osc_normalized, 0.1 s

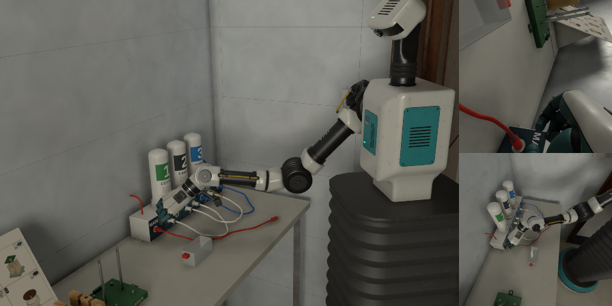R 661 -341 899, 51 -40 -76, 61 79 0, 8, tips 17 30 107, 18 64 108, 6 44 74, -10 40 66, -22 39 59. Base. Camera 561 1136 1646, -9 -94 -33, -99 11 -4

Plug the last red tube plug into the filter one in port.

[-0.079, -0.037, 0.004, -0.002, -0.011, -0.128, 0.82, 0.000, 0.000, 0.000, 0.000, 0.000, 0.000, 0.000, 0.000, 0.000, 0.000, 0.000, 0.000, 0.000, 0.000, 0.000, 0.000, 0.000, 0.000]
